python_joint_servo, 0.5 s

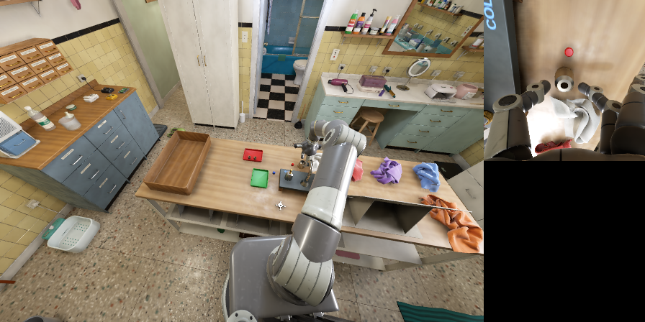R joints 34 69 16 59 -35 63 -26, 695 -316 69, 0 0 -100, 99 -15 0, 52, tips 0 -38 176, 30 123 159, 0 37 178, -30 123 158. Torso joints 920. Base. Camera 16 152 924, 63 -4 -77, -7 -100 0
arm.servo_j([0.599, 1.206, 0.272, 1.036, -0.609, 1.099, -0.453])
arm.gripper.move(0.052)
arm.move_thumb(0.000, -0.038, 0.176)
arm.move_index(0.030, 0.123, 0.159)
arm.move_middle(0.000, 0.037, 0.178)
arm.move_ring(-0.030, 0.123, 0.158)
torso.move(0.920)
base.move(0.000, 0.000, 0.000)

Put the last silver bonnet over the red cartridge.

arm.servo_j([0.594, 1.243, 0.267, 1.021, -0.605, 1.068, -0.441])
arm.move_thumb(0.000, -0.039, 0.176)
arm.move_index(0.030, 0.126, 0.156)
arm.move_ring(-0.030, 0.126, 0.157)
